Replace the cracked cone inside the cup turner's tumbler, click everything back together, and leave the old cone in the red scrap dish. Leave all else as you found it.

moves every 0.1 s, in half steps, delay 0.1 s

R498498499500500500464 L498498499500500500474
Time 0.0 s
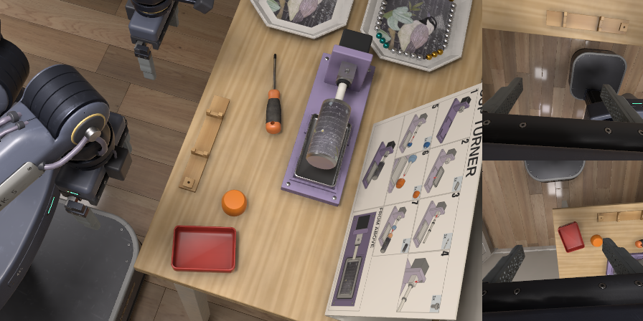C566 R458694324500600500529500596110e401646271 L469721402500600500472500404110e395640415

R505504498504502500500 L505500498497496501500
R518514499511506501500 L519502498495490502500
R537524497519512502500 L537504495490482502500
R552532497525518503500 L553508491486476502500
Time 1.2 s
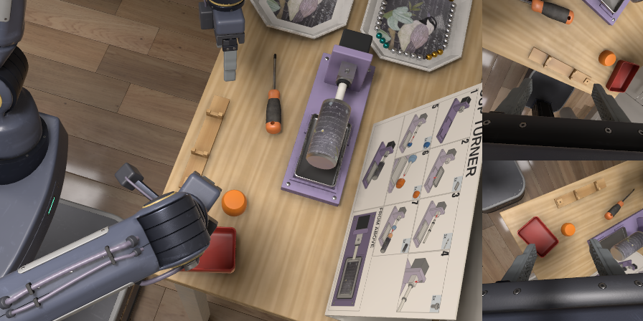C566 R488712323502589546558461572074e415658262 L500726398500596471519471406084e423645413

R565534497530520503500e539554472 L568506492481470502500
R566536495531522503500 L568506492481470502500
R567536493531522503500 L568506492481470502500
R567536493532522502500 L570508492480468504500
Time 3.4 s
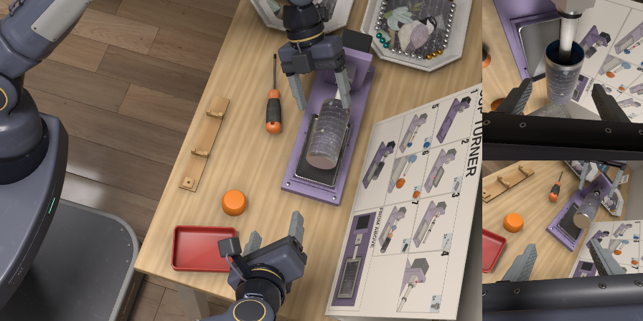C566 R520729321520557580577440523074e433687252 L545741384530572438580445475084e455668413

R495496497 L495494497
hold
hold
L499502497
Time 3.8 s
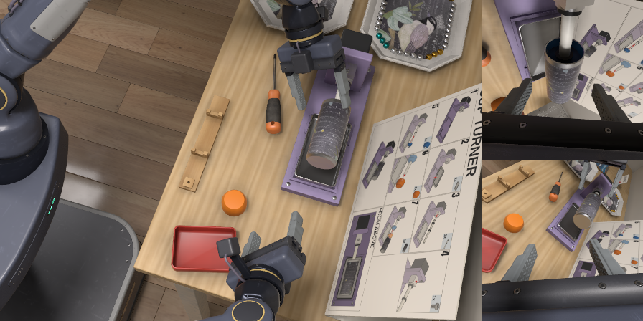C566 R520729321520557580577440523074e433686252 L545741384530572438580445475084e454668413

L503514484
L509526471501500498490
L513538458501502498500
L515544454
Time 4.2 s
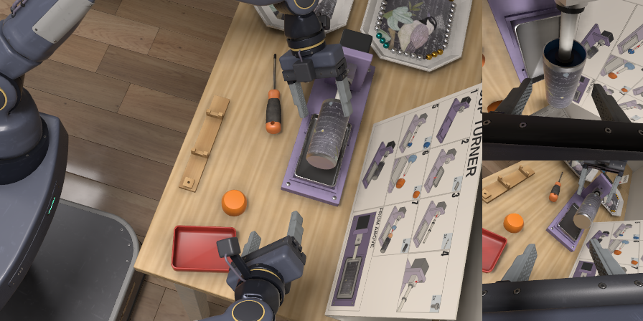C566 R520729321520557580577440523074e433686252 L546745380531572438579444475084e456669412

L513538462
L511530472
L506516483
hold
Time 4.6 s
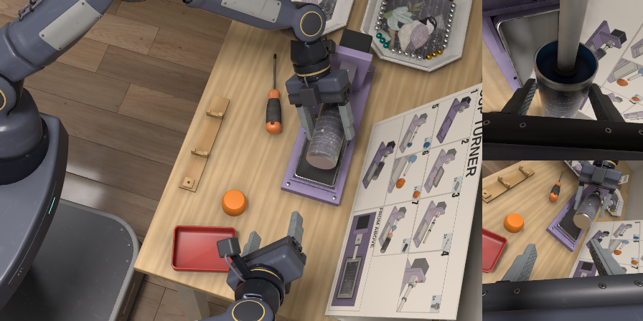C566 R520729321520557580577440523074e433686252 L549753373530572438579444474074e461674409

hold
L497498501500500500460
L498498499500500500460
L498498499500500500460
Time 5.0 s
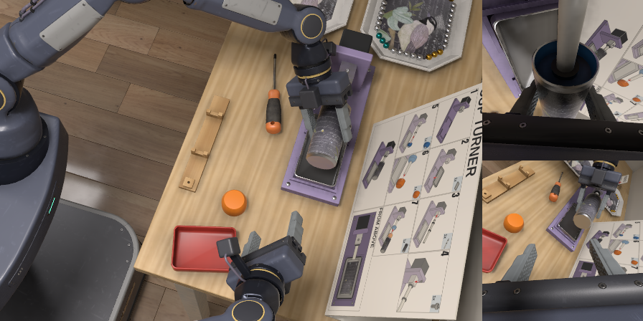C566 R520729321520557580577440523074e433686252 L549753372530572438579445474057e461675409

L498496499498500499490
L498496499498500499490
L498498499500500500490
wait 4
L495498487
L491498476
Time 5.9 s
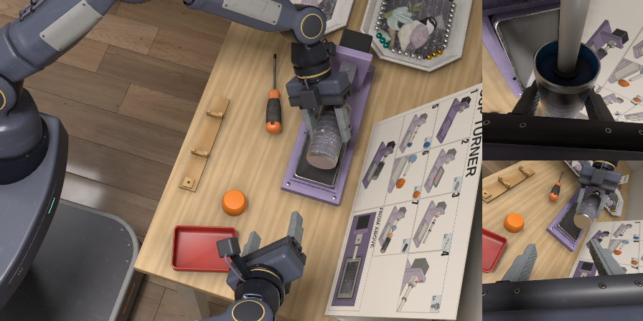C566 R520729321520557580577440523074e433686252 L549753372530572438579445474056e461675409

L486498463
L481498450
L480498447
L477498435
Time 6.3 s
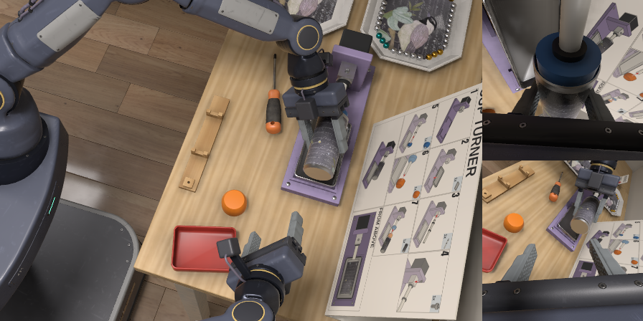C566 R520729321520557580577440523074e433686252 L547753364530572437579445474056e460672406

L469496413
L465496400
L456494399
L446488411
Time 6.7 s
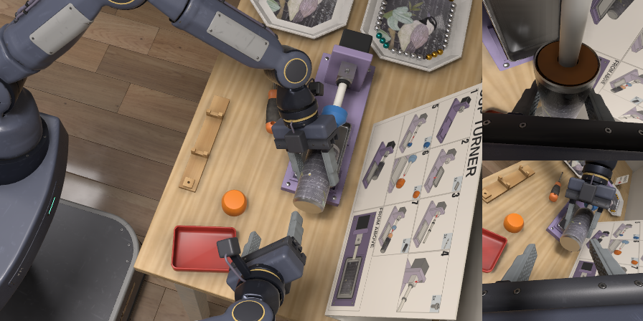C566 R520729321520557580577440523074e433686252 L540753345530572438579444474056e459667400

L428474460
R498500504503500499500 L412462510
R509512515506504501500 L419456557
R523526531513510501500 L441462581
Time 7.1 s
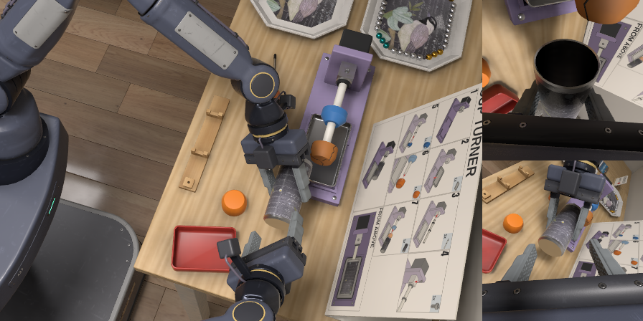C566 R520729322521556581577440522074e433687252 L526748342531572438579444474056e451660401

R541542550523516502500 L479472598
R549550560530518503500 L513482605
R555558567531520503500 L530488613
R556556574531522503500 L532490612
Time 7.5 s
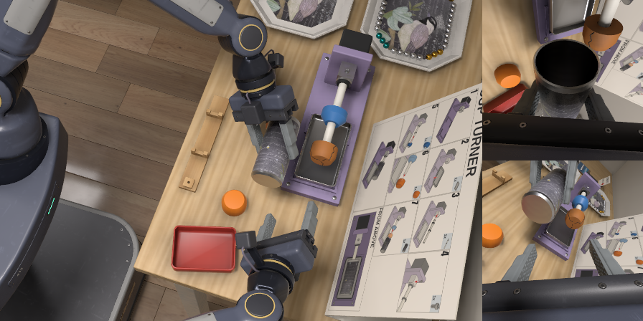C566 R529738332528542586580439503074e438697254 L524742362530572437579444474056e442655410

R548548577530522501500 L531488605
R540540576529520500500 L530488597
R528526564523516502500 L522490576
R518516548519512502500 L515494553501500498500
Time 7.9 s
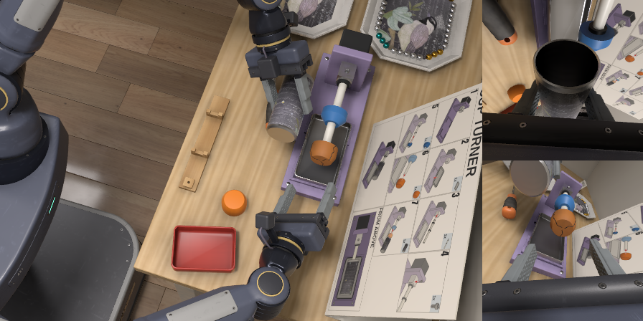C566 R539748348540524588579443480074e445714263 L531741383530572437579445474056e444658415

R506504525 L506494525
hold
hold
hold
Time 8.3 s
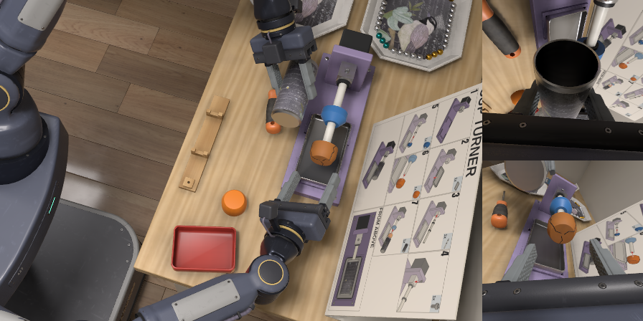C566 R541750353543520588579444473074e446720267 L532740388530572438579444474056e445660417

R503498517
R510498535498500499492
R513498548497500501500
R515496544
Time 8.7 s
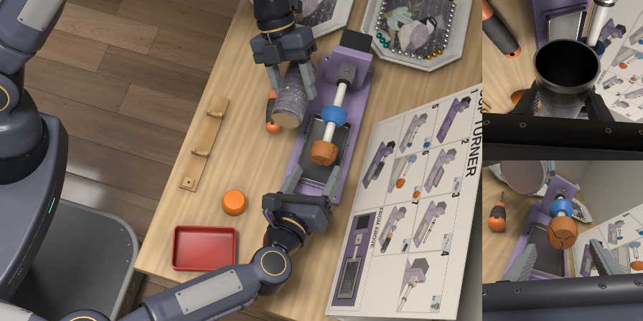C566 R543750357543520588579444474074e447721271 L532740388530572438579444474056e445660417

R510498540
R507498532
R502498519
hold
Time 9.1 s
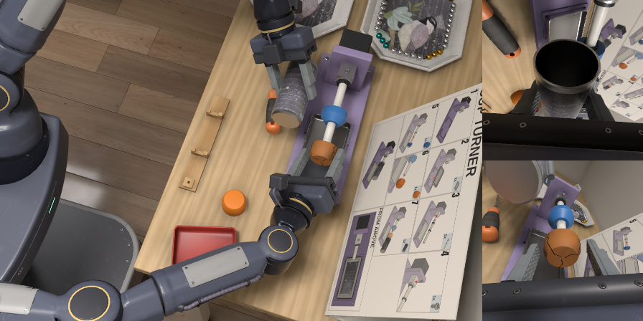C566 R545750365543521588579445474066e449722282 L532740388530572438579444474056e445660417

R498496499
R498496499500500500460
R496498498500500500460
R496498498500500500460
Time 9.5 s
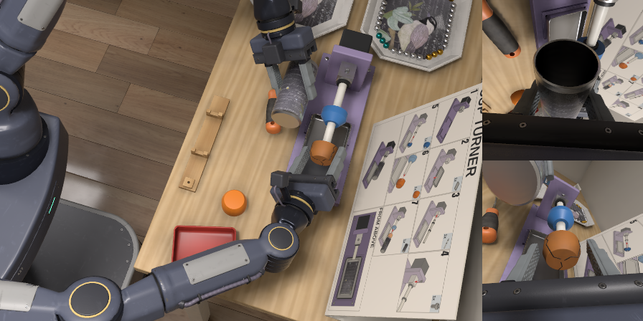C566 R546750366543521588579445474066e449722284 L532740388530572438579444474056e445660417

R497498497501500498460
R496496498501500498490
R496496498500500500490
R496496498500500500490
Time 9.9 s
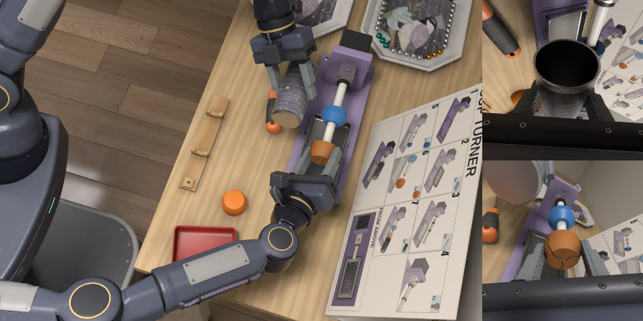C566 R545750366543521588579445474049e449722283 L532740388530572438579444474056e445660417

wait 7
R497494497
hold
hold
R493496486
R489496475
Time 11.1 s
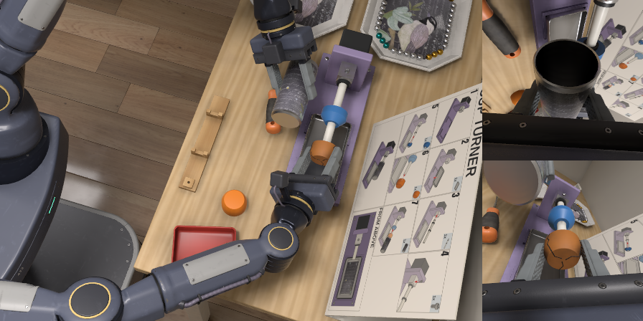C566 R545750366543521588579445474049e449722283 L532740388530572438579444474056e445660417

R486496463
R481496450500500500500e493500448
R479496455495500502500
R474498461487500505500
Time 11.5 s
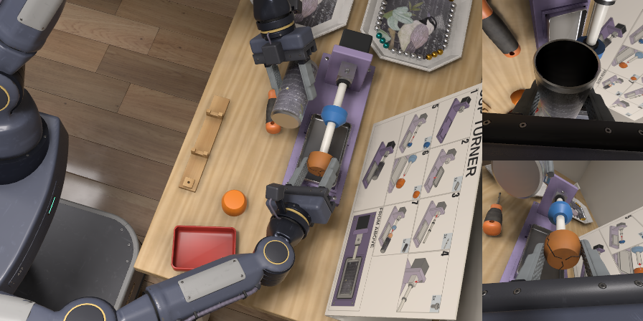C566 R543750357544522587579445474049e448720273 L532740388530572438579444474056e445660417

R465500466476500509500
R460502468468500512500
R458500467466500513500
R458500467466500513500
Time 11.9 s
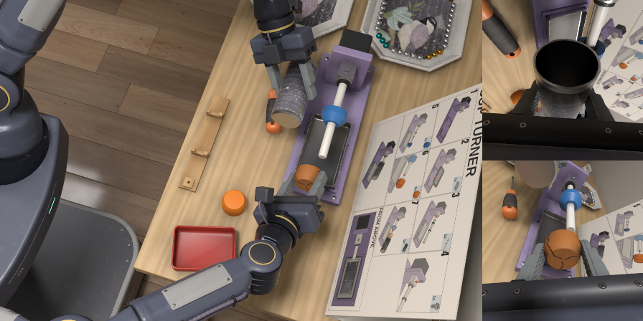C566 R536750351541542581583447485049e445704267 L532740388530572438579444474056e445660417

R456500467464500512500
R458498467464500512500
R458500467464502512500
R456500467464502512500
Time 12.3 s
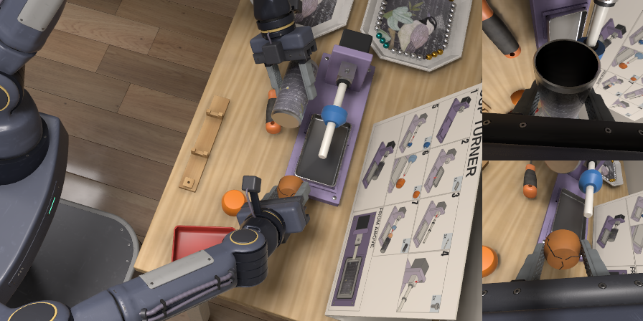C566 R528750345538562569587451496049e441690269 L532740388530572438579444474056e445660417

R455502468466502513500
R456502467465500515500
R455504468463500514500
R456504471464500512500
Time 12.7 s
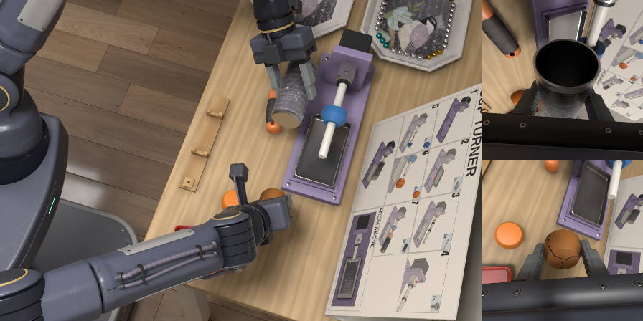C566 R519751338532581550591460507049e436675276 L532740388530572438579444474056e445660417

R455504473466502513500
R453506472466502513500
R453508472464500512500
R452510471464500512500
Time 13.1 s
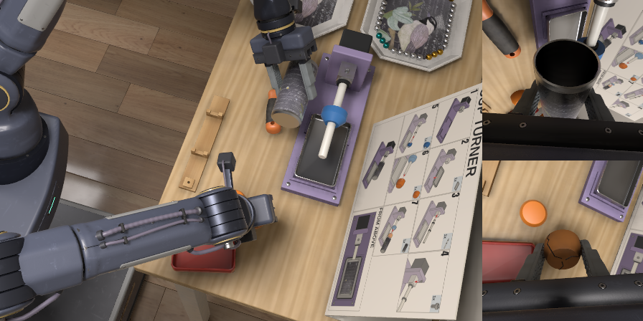C566 R509753332523594525595472515049e430666288 L532740388530572438579444474056e445660417

R453510474464502512500e488486541
R453510474464502512500e490492542
R452512476466500513500e492496547
R451514477466500513500e493498549
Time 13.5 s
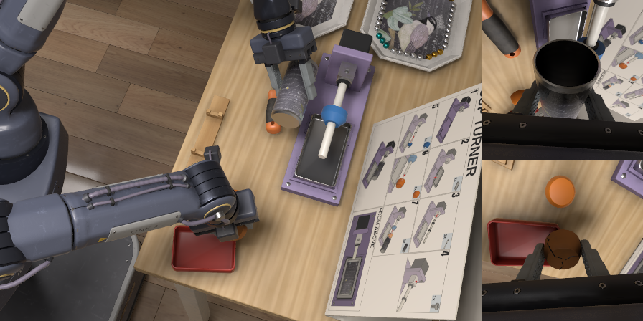C566 R501755327516599503597484519049e428663295 L532740388530572438579444474056e445660417

R453512478466502513500
R456512480468502512500
R466508482476500509500
R477504487484500506500
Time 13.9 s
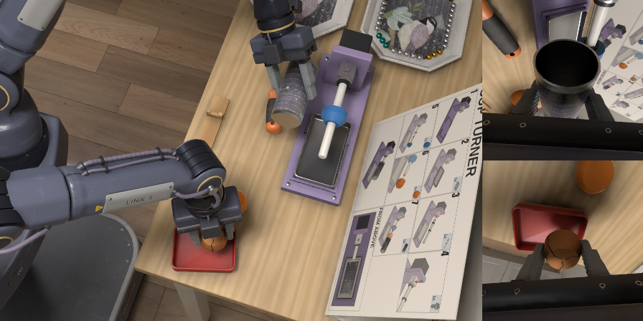C566 R492758324507598480598497521049e426663304 L532740388530572438579444474056e445660417

R486500491490500502500
hold
hold
hold
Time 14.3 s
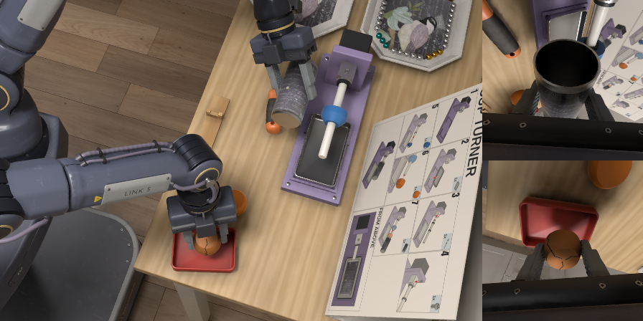C566 R490758322506596474598500521049e425663308 L532740388530572438579444474056e445660417

hold
R497500501
R497502501
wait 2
R498498499
hold
R496502498
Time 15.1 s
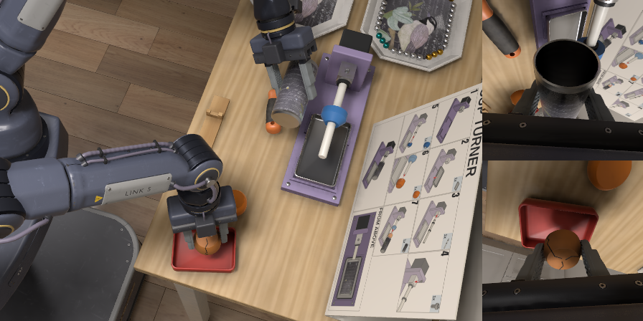C566 R490758323506597474598500521049e425663308 L532740388530572438579444474056e445660417

R491516496
R487532494502500501500
R489546495
R493552497
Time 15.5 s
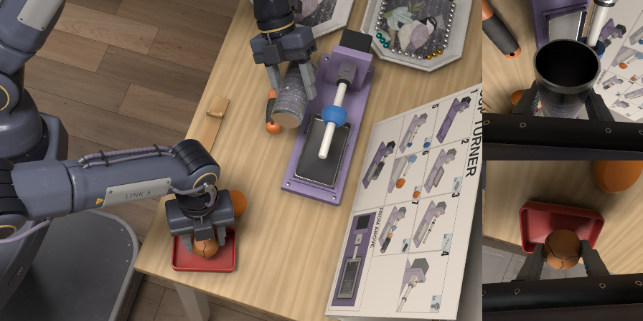C566 R489765322505597475598500521049e427665308 L532740388530572438579444474056e445660417

R495544497
R496530498
R498514499
R498504499
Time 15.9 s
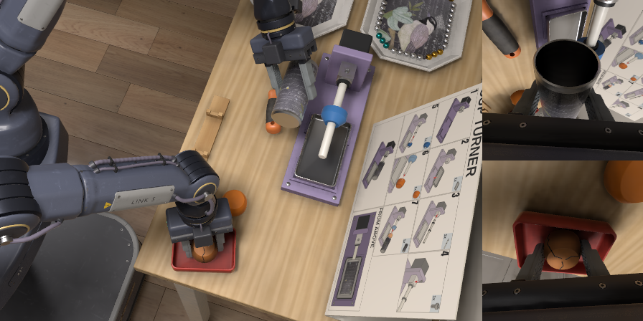C566 R488772322505597475598500521049e428667309 L532740388530572438579444474056e445660417

R498498499
hold
R498498499500500500515
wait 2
R496498498
hold
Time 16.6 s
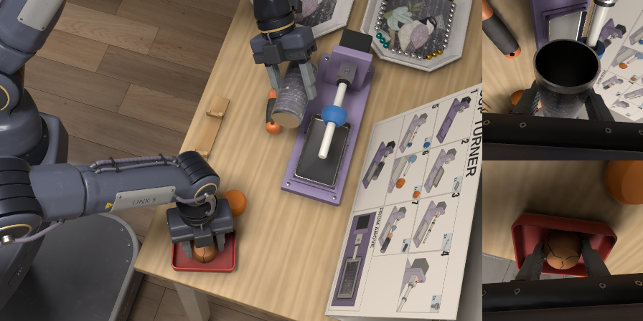C566 R489772322505597475598500521058e429668310 L532740388530572438579444474056e445660417

hold
R498494499
R498476499
R499452502500500500510
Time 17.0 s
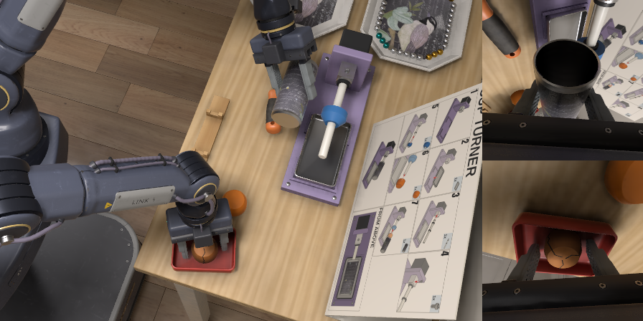C566 R488771322505597475598500521064e429668309 L532740388530572438579444474056e445660417

R506428511
R512418526500498500500
R529440553
R543470579
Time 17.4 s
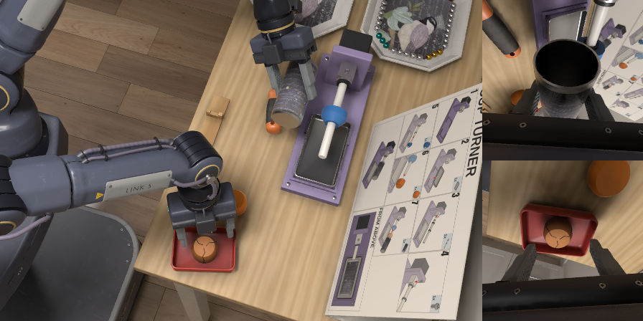C566 R492756328505597475598500522074e426665310 L532740388530572438579444474056e445660417

R550492591500498500500
R546500587 L498498499
R532512561
R517522534501498498500
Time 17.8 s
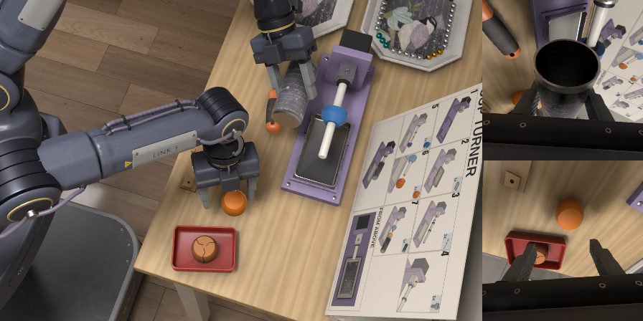C566 R501755344505597475597501523074e431676319 L532740388530572438579444474056e445660417

R508518512
R501506503
hold
hold
R498518499
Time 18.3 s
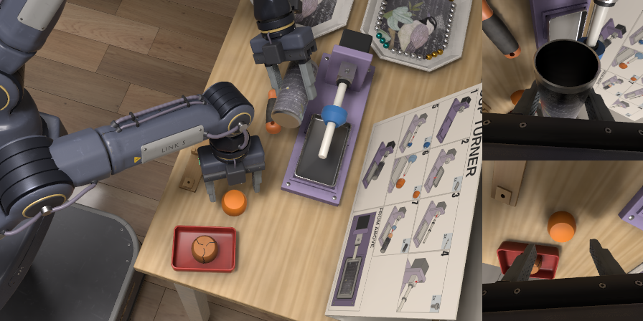C566 R503758346506597475597500524074e433682323 L532740388530572438579444474056e445660417

R499538497498500499492
R497554497
R497556497
R497548497
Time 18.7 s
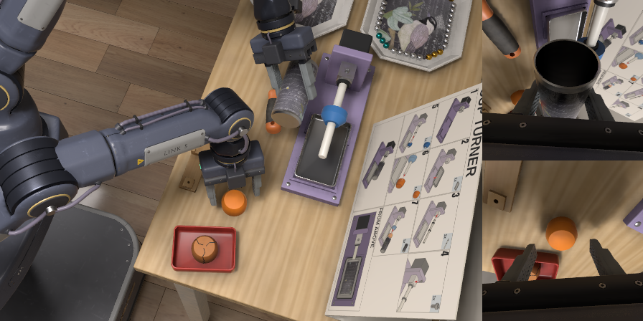C566 R503765346506597475597500524074e434685324 L532740388530572438579444474056e445660417

R498532499
R498516499
hold
hold
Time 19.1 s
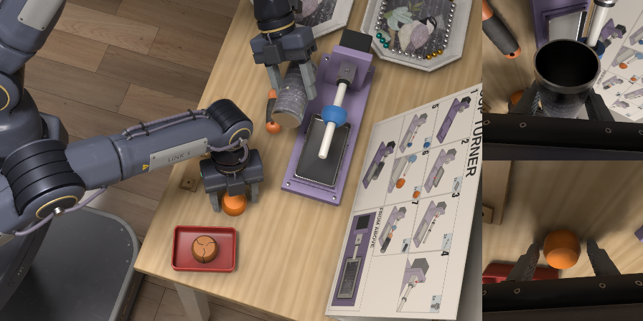C566 R503773346506596474597500524066e435688325 L532740388530572438579444474056e445660417

R496496500500500500460
R496496500500500500460
R498498499500500500460
R498498499501500498490
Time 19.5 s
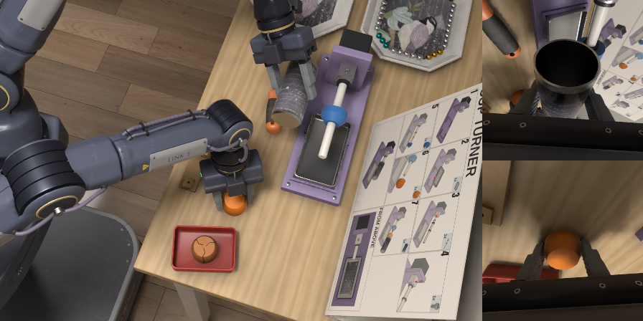C566 R503773346506596474597500524049e435688325 L532740388530572438579444474056e445660417

R496498498501500498490
R496498498500500500490
hold
hold
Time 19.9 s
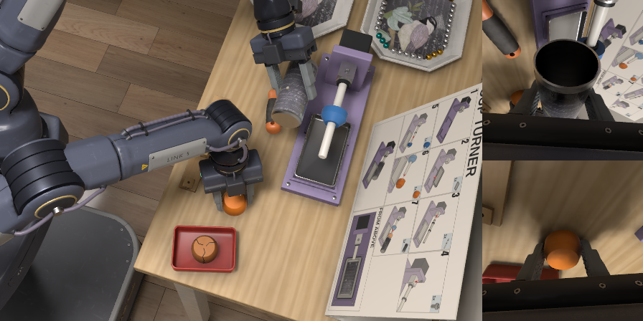C566 R503773346507596475597500524049e435688325 L532740388530572438579444474056e445660417

hold
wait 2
R500480500505500498500
R504464500508500497500
R510456502519500493500
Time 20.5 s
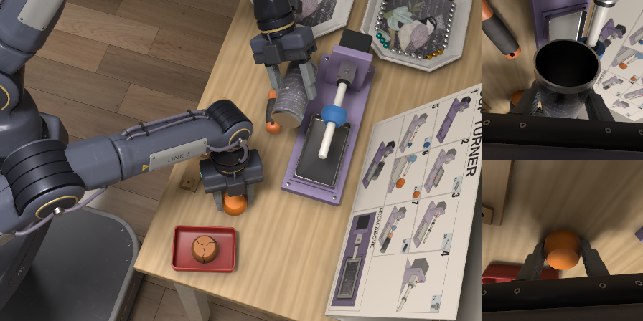C566 R503771347507597477597499524049e435685323 L532740388530572438579444474056e445660417

R514460504528500491500e500458447
R518458504536500488500
R520458505539498487500
R522460506537498486500
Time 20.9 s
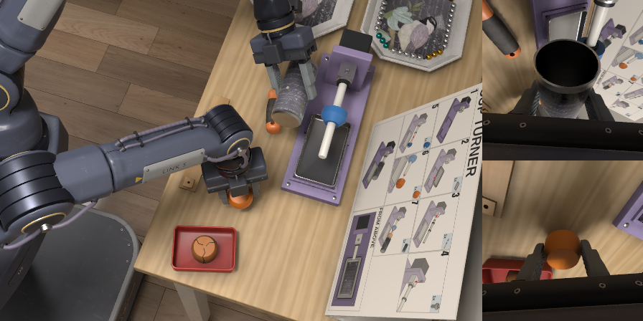C566 R506764347512599493597490523049e434678315 L532740388530572438579444474056e445660417

R523464502536500488500
R527470499536500488500
R530474496536500488500
R533480495536498488500
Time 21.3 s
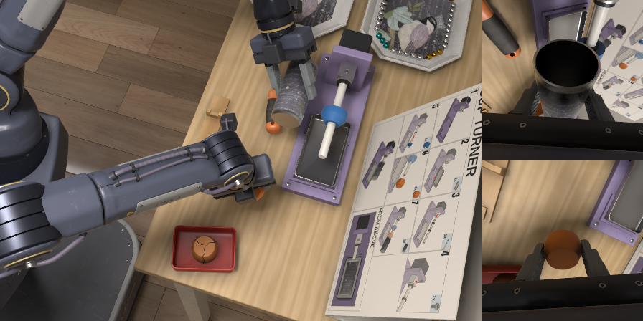C566 R512757348521596519595475518049e434672302 L532740388530572438579444474056e445660417

R536484494537498486500
R537490491537500486500
R539492487536500488500
R540492485538498489500
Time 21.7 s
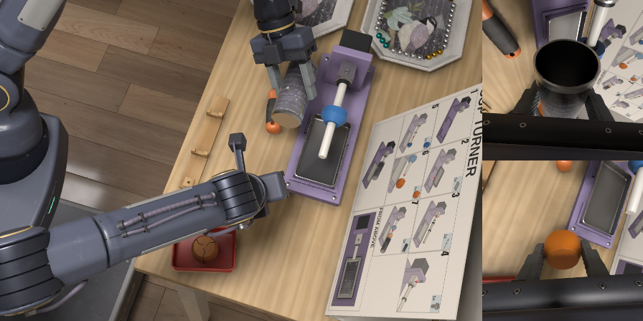C566 R519754347530585543592463511049e437675288 L532740388530572438579444474056e445660417

R539492487537498486500
R539492487537500486500
R539492487537500486500
R540490485539500487500
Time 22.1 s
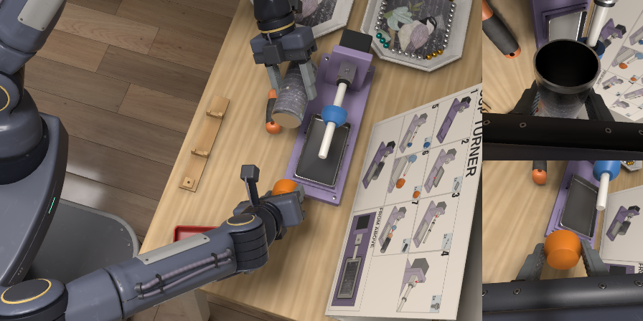C566 R528752345536568564588453501049e441686274 L532740388530572438579444474056e445660417

R538490489536500488500
R533490500536498488500
R525492512537498486500
R520494524537500486500
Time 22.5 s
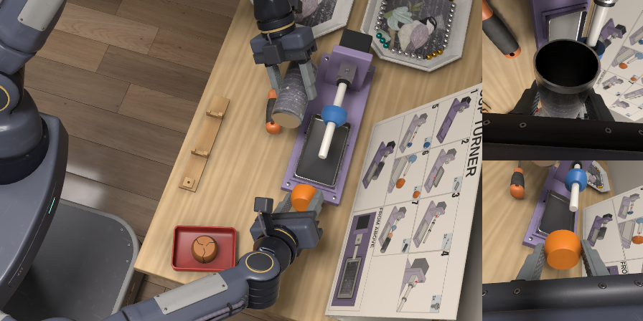C566 R536751343540546579584447488049e444702265 L532740388530572438579444474056e445660417

R514494533534500489500
R509494533524500491500
R506496529515500496500
hold
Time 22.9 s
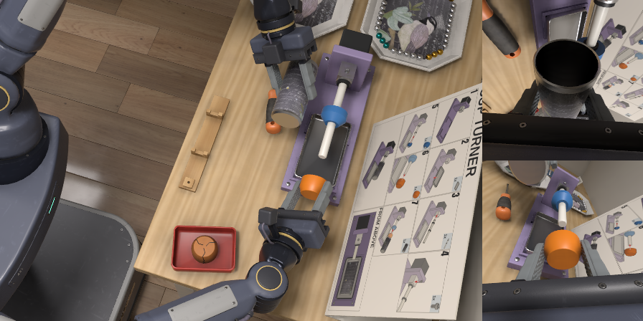C566 R540750349543524587580445476049e446718265 L532740388530572438579444474056e445660417

R499496506503500499500
R496496498
hold
hold
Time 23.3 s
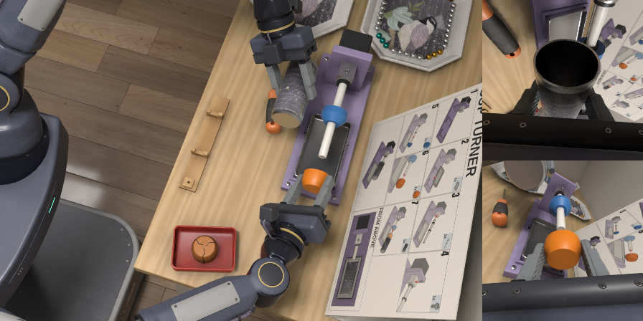C566 R541750351543521588579445474049e446720266 L532740388530572438579444474056e445660417

hold
hold
hold
R498496499
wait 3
R502498521498500499500
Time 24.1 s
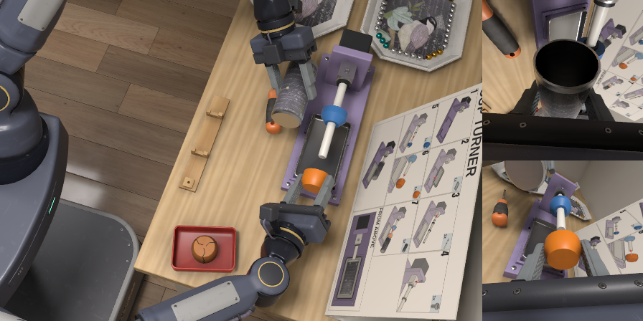C566 R541750351543521588579445474049e446720267 L532740388530572438579444474056e445660417

R509498542496502500500
R510498546
R508498535
R506498525
